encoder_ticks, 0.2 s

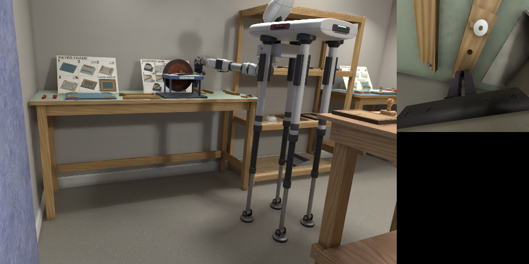R joints -21 94 91 36 91 86 149, 974 39 870, 13 3 -99, -26 96 0, 8. Torso joints 568. Base. Camera -1113 1621 1111, 76 -60 -25, -61 -79 5
1814,3116,3078,2457,3086,3027,3745,8,568,0,0,2048

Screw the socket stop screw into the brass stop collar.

1819,3132,3073,2446,3081,3043,3745,0,568,0,0,2048
